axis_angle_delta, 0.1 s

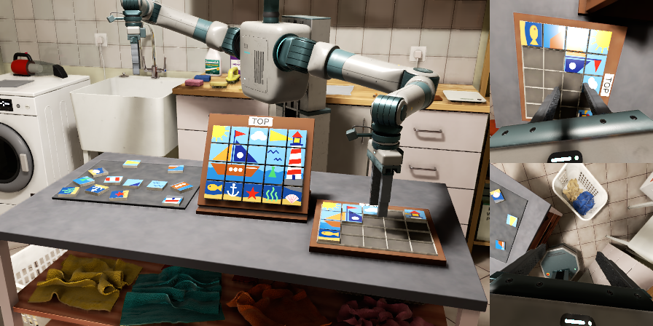R 509 -278 301, 0 0 -100, -35 -94 0, 128. L 242 809 71, 0 0 -100, -47 -88 1, 60. Base. Camera 1128 1608 610, -48 -81 -35, -86 51 0

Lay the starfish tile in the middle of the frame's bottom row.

right position: 0.0 0.0 0.0; rotation: 1.00 -0.06 -0.05 0.1
left position: 7.2 -2.1 0.5; rotation: 0.00 -0.05 1.00 8.5
base: 0.0 0.0 0.0
